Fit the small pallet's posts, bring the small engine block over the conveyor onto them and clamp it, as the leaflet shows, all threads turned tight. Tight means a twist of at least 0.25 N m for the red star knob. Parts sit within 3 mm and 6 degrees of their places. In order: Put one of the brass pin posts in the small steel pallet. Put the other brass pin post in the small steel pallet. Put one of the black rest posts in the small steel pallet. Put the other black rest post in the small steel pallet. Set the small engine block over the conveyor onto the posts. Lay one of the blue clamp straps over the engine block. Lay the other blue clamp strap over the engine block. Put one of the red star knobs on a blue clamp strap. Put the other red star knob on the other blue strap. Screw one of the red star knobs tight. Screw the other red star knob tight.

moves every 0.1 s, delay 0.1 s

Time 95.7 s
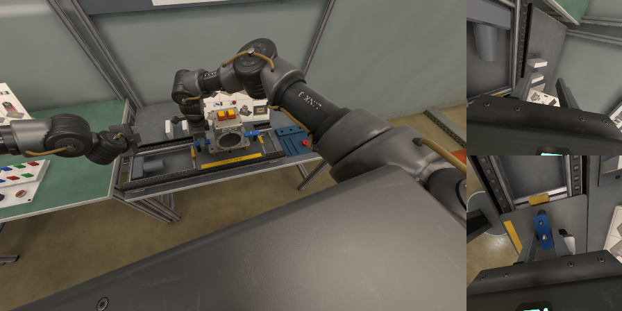C558 R465647362500600500476500597032e517552343 L403625353482564574485424563050e366544275

R506480463498496501500
R508490451497493501500
R512496444497493501500
R516497446497495502504
R529498457497500502500e529499511
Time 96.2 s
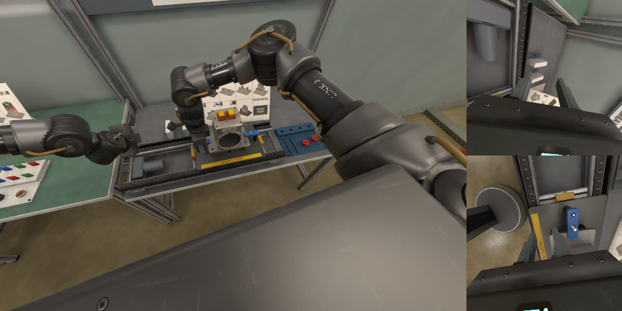C558 R468639343498600498469501595032e525545347 L403625353482564574485424563050e366544275

R543499470497505501509e537498512
R553498487498511501500
R556498501499516500503
R556500510499519499500
R552500513499520499504
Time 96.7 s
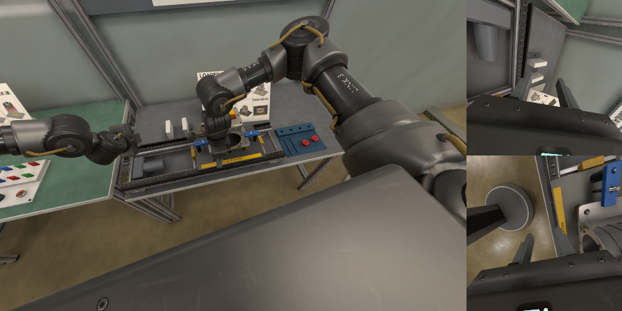C558 R488638331495600496480503598044e545545352 L403625353482564574485424563050e366544275

R548501513499520499500
R546501513499520499500
R544502514499520499500
R543503516499520499504
R541504517500520499500e544500493
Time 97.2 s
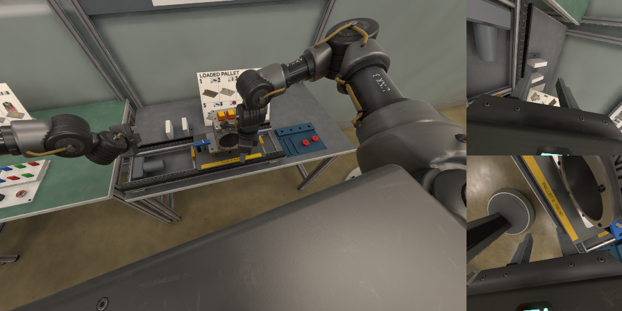C558 R513638338494600496515505599048e572546353 L403625353482564574485423563050e366544275

R540505517500520499500e541500491
R539505517500520499500e539503489
R540507518499520499500e540503488
R541508518499520499500
R541509519500520499503
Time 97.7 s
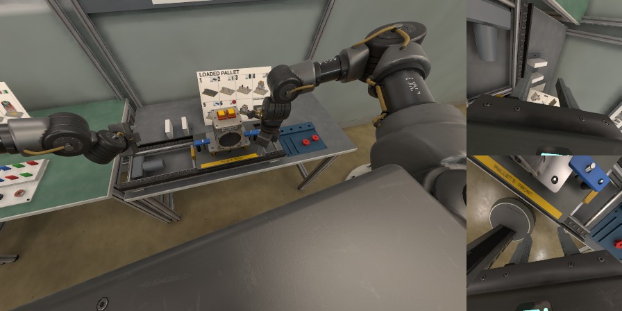C558 R534640347494600497549505587052e593546348 L403624353482564574485424563050e366544275

R541511519500520498500
R541510520500520498500
R541510520499519498500
R543510521500520498500
R543511522500520498500
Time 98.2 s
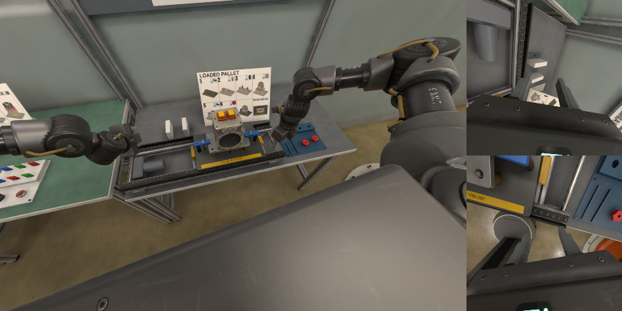C558 R555646357496600498576505565055e609550341 L403625353482564574485424563050e366544275

R544512523500520498500
R544512523500520498500e515503489
R545512524500520498500e512503491
R545513524500520499500e510505493
R545516524501520499500e507507495
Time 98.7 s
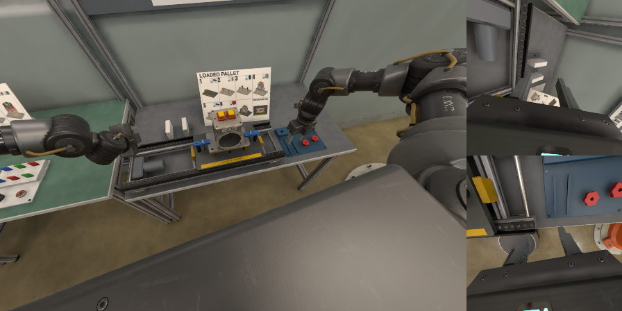C558 R577652369498600498594502534055e618553335 L403625353482564574485424563050e366544275

R544521524501520498500e502511497
R542526523501519498500e497515501
R537532522501518499500
R530534520501516499500
R521530514501512499500
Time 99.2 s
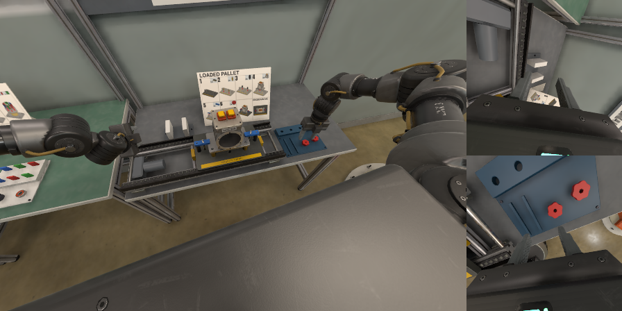C558 R598663381499600499600501500055e618559335 L403625353482564574485423563050e365544275

R513522509501508499500
R506512505
R503506503501502500500
R501503501
hold
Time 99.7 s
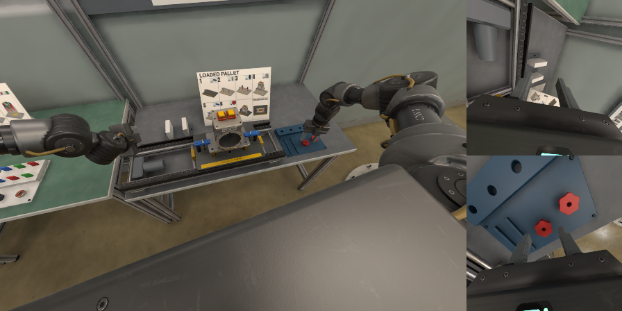C558 R605673385500600500599500487055e613566337 L403625353482564574485424563050e366544275

hold
hold
R499509501
R499517501
R499522501
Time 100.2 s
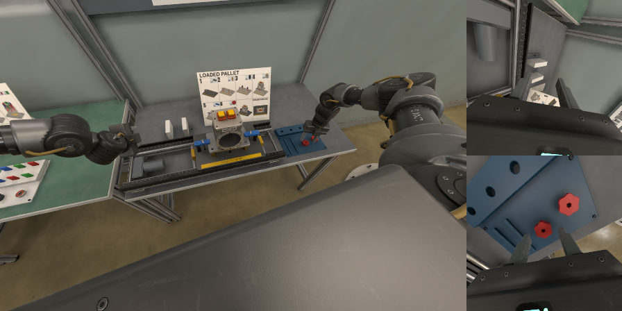C558 R605675386500600500599500487055e613567337 L403625353482564574485423563050e366544275

R499520500
R500513500
hold
hold
R500499499500500500460
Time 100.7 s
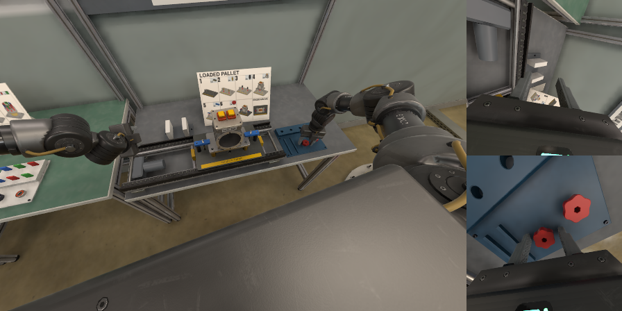C558 R605682386500600500599500487055e609573338 L403625353482564574485424563050e366544275

R500499500500500500460
R500500500500500500460
R500500500500500500460
R500500500500500500490
R500500500500500500490
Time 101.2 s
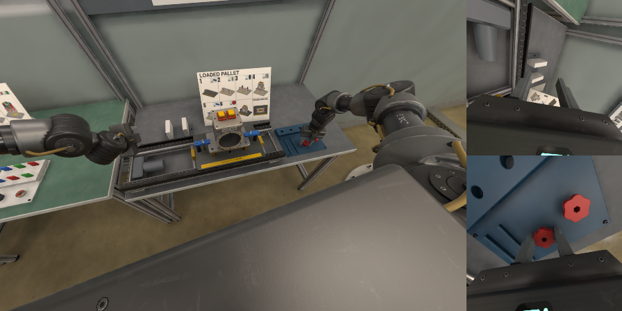C558 R605682386500600500599500487039e609573338 L403625353482564574485424563050e366544275

R500500500500500500490
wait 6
R500501500
hold
hold
R500491500
R498480499500499500500
R492466494500498500500
R483458488500497500500
R474455483500495500500
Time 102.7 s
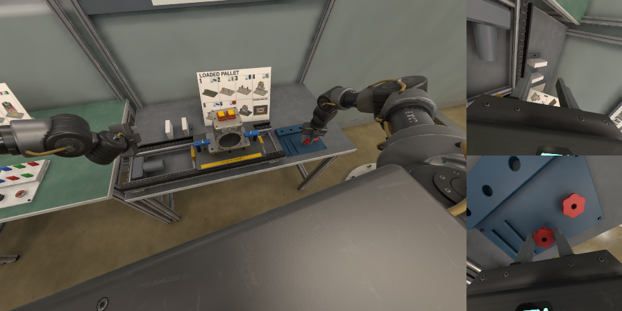C558 R604675385500600500599500488038e613567336 L403625353482564574485424563050e365544275

R466458480499493501500
R459465479499492502500e507477497
R453472478499491502500
R450479476499491502500
R449484476500492502500
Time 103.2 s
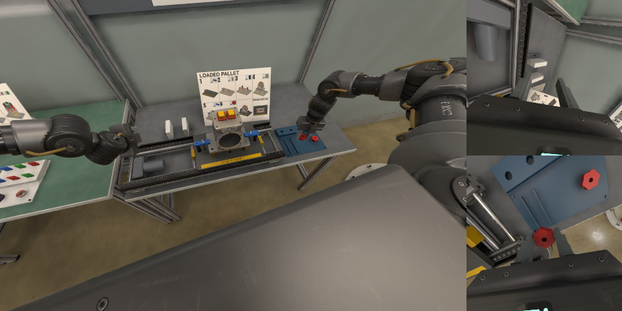C558 R586656375498600500600502500038e619555334 L403625353482564574485423563050e366544275

R447486476500493503500
R447487476499494503500
R446487476499495502500
R447487476499495502500e474495517
R446487476499495502500e469494519
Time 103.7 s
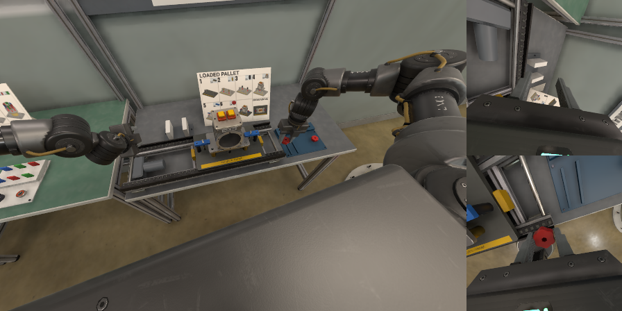C558 R560649363495600500599505512038e612554339 L403625353482564574485424563050e365544275

R448488477498496502500e466495519
R447488477498496501500
R447489477499495501500
R446490477499495501500
R447489479499495500500
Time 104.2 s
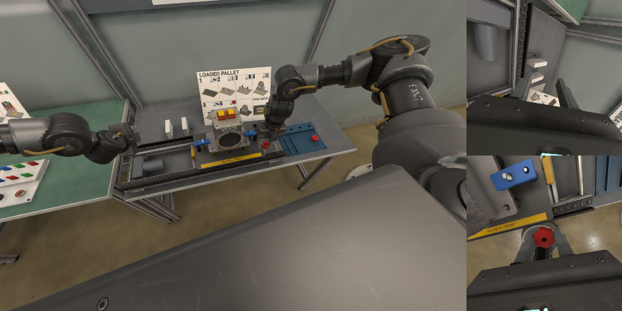C558 R533642351493600498598508520038e594551348 L403624353482564574485424563050e366544275

R446488480500494500500
R446487481501493500500e441487509
R446488482502493500500e439479506
R445489483502493499500e435479502
R445494483501494498500
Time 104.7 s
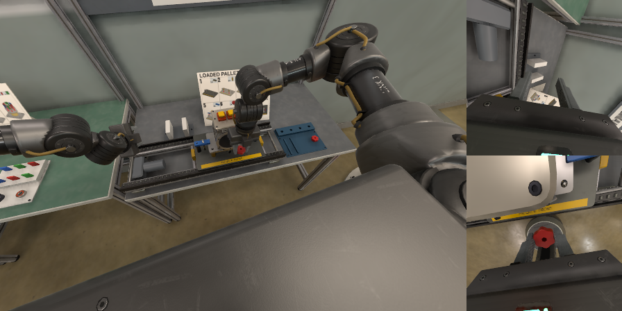C558 R506637341493600498595507530038e566547354 L403625353482564574485423563050e366544275

R445499485500495498500
R446507487499498498500
R446511493499501498500
R451509509500504498500
R458506526501506498500
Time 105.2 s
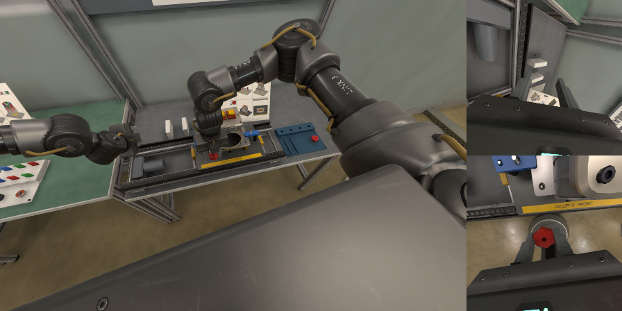C558 R478638335498600497594503535038e535546350 L403625353482564574485424563050e366544275

R471503541502507498500
R483502547503507499500
R492502541503505500500
R496501530502503501500
R499501518
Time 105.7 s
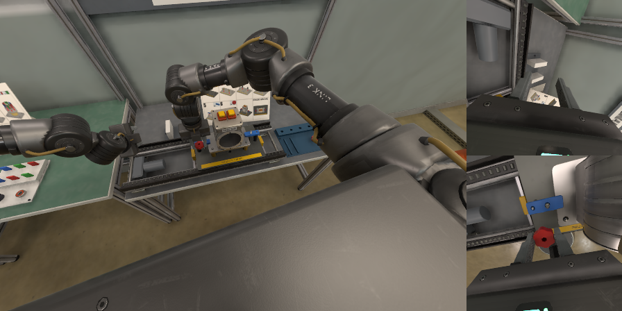C558 R464640352500600499597500525038e520548344 L403625353482564574485424563050e366544275

R499500510
R500500504
hold
R501500501
hold
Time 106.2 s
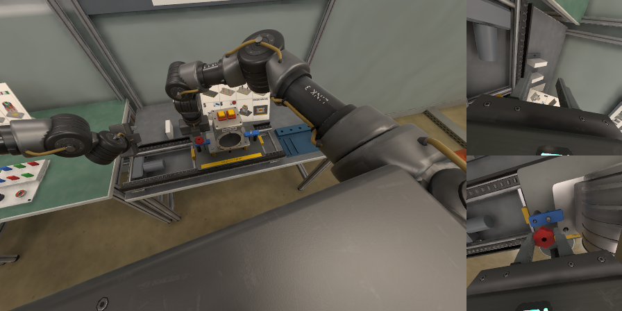C558 R463640357500600500597500524038e519549344 L403625353482564574485424563050e366544275

hold
hold
R502499506500500499500
R505499512
R506501515
R505504512
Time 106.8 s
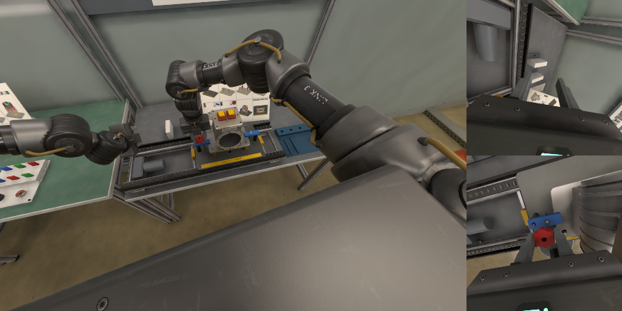C558 R464640359501600500597499524038e518549344 L403625353482564574485424563050e366544275

R503506506
R501507502501500500500
R500508500
R500509500
hold
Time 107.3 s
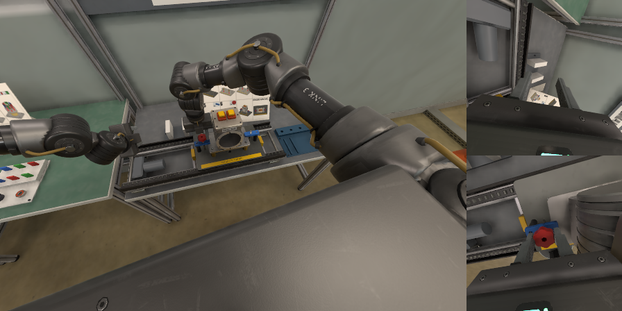C558 R465643363501600500597499524038e518551344 L403625353482564574485424563050e366544275

R501502500
hold
hold
R501501500500500500510
hold
hold
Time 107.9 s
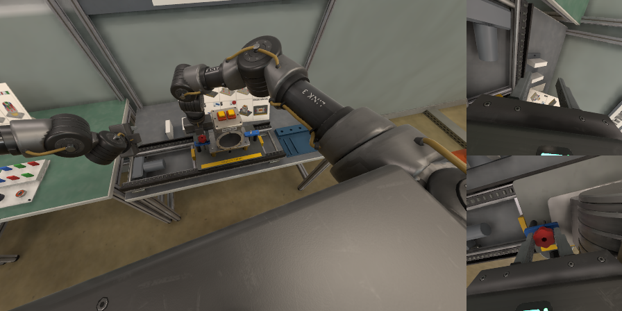C558 R465644363500600501597500524038e519551344 L403625353482564574485423563050e366544275

hold
R500495500
R500486499
R500479491500499500500e505482503
R501479475500498500500e508481503
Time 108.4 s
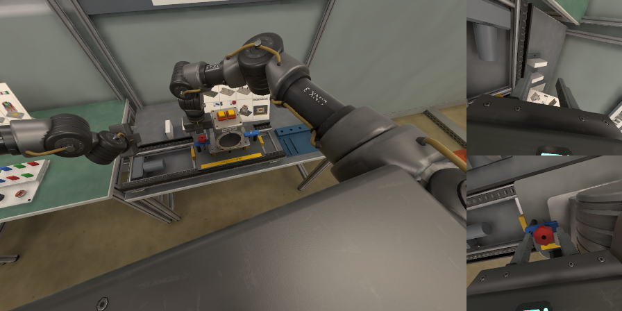C558 R465641362500600501597500524048e519550344 L403625353482564574485424563050e366544275

R502484458499493500500
R503491448499488500500e505485501
R511496448498485500500e509485503
R524501451497486501500e519489507
R538501467497491501500e534495513
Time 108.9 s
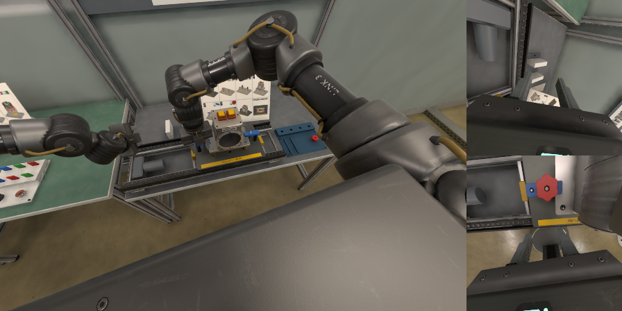C558 R469636341500600500591500541048e523542346 L403625353482564574485423563050e366544275

R549499488499495501500
R555495504500500502503
R556494512500504502500
R556496515500507502500
R555500516499509501500
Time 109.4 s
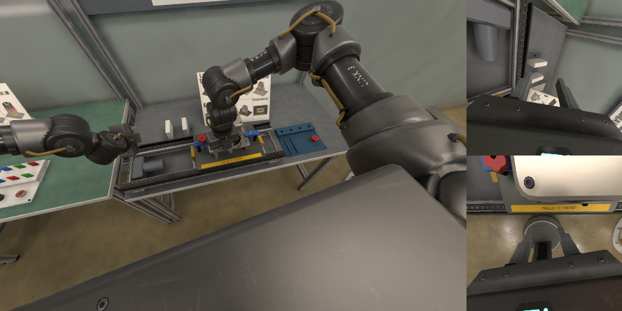C558 R493634338496600499590504543051e546539352 L403625353482564574485424563050e365544275

R555505515498510500500e558502501
R555509516498511500500e555504497
R554511516498511499503e555506495
R553511517498510499500e552507492
R554510519499510499500e551506489
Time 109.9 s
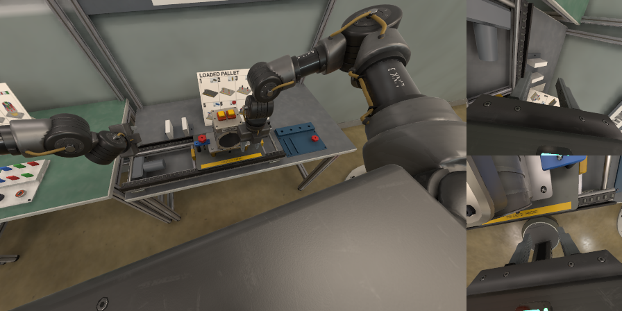C558 R521638346496600497596505526053e576541352 L403625353482564574485424563050e366544275

R553509521499509499500e549504487
R553509522500509499500
R553510522500509499500
R553510523500508498500
R552510523500507498500
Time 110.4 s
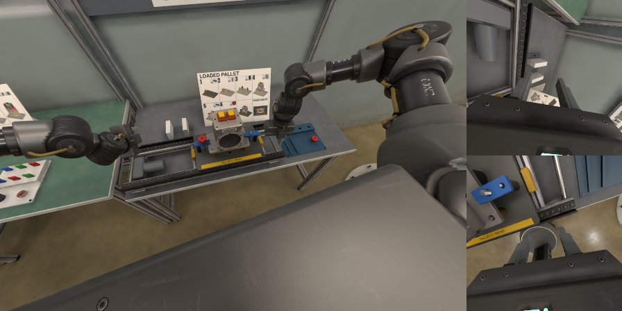C558 R548644357496600496599504510054e600545345 L403626353482564574485424563050e366545275

R551510523500507498500
R551510523500508499500
R551510523500507499500e519503487
R552510523500507498500
R551510524500507498500e513510491
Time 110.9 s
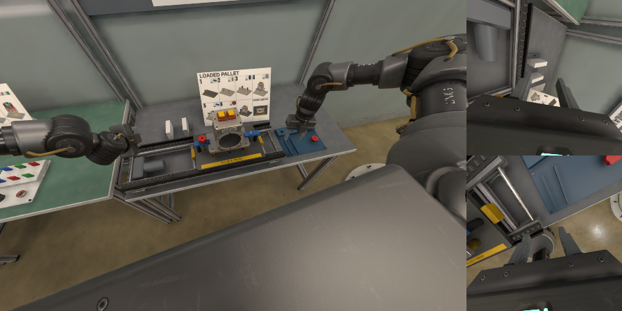C558 R574648369498600496600502497054e614547338 L403625353482564574485424563050e365544275

R552510524500508499500
R551512523500508499500
R550513523501508499500
R549517523501508499500
R548522524502507499500
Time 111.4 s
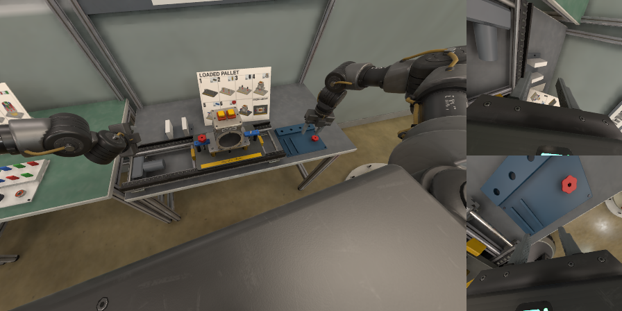C558 R600654381499600496599500484054e618551335 L403624353482564574485423563050e365544275

R542528523502506499500
R535533521502505499500
R526533517503503498500
R517526513
R509517508502500499500
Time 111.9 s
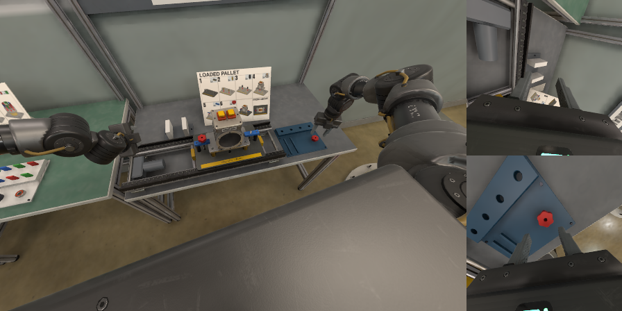C558 R619668391500600499597499475054e611564339 L403624353482564574485424563050e365544275

R504510504
R502505502
R501502501501500500500
hold
hold
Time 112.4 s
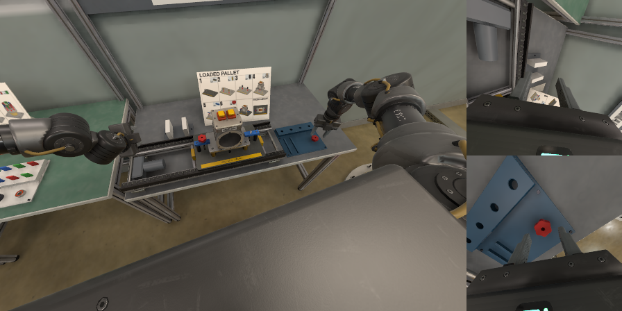C558 R621672393500600500597500475054e607569340 L403624353482564574485424563050e366544275

R499500500
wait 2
R499505500
R498511500
R498517501500499500500
R498519501
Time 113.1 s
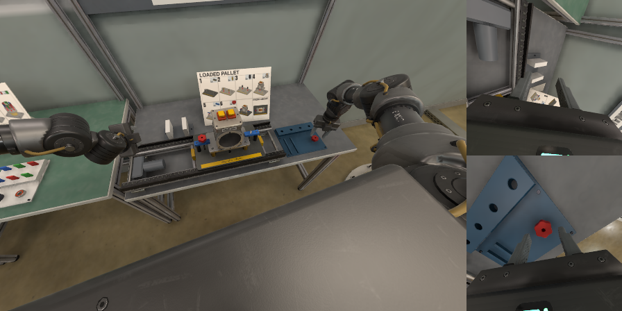C558 R620674393500600500597500475054e606571340 L403624353482564574485423563050e366544275

R499518500
R500513500
R500507500e491512501
hold
hold
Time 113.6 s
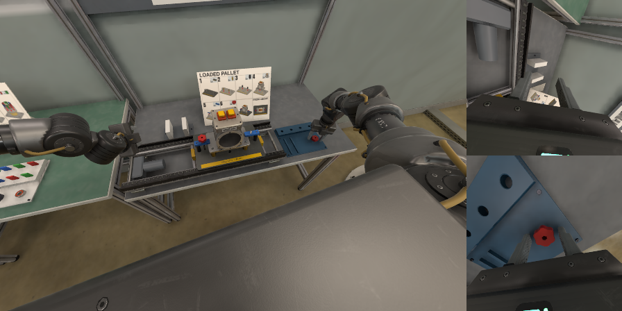C558 R620682393500600500597500476054e600579340 L403624353482564574485424563050e366544275

R500500500500500500460
R500500500500500500460
R500500500500500500460
R500499500500500500460
R500499500500500500461
